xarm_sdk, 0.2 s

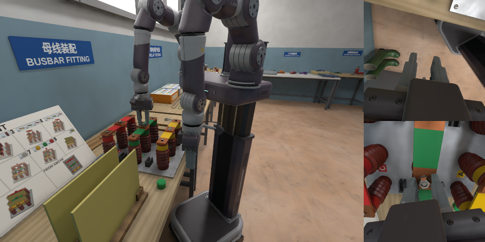R 372 -113 1020, 0 -1 -100, -86 51 0, 25. L 324 227 983, 0 0 -100, -70 -72 0, 27. Base. Camera 618 631 1351, -49 -78 -39, -85 53 1
right.set_servo_cartesian([372.3, -112.9, 1019.6, 180.0, -0.4, -120.6])
right.set_gripper_position(226)
left.set_servo_cartesian([324.2, 227.1, 982.8, -179.8, 0.2, -44.2])
left.set_gripper_position(242)
base.move(0.0, 0.0, 0.0)

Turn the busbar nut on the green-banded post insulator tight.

right.set_servo_cartesian([372.5, -112.8, 1019.7, 179.8, 0.0, -91.1])
left.set_servo_cartesian([324.2, 227.0, 982.8, -179.8, 0.2, -44.2])
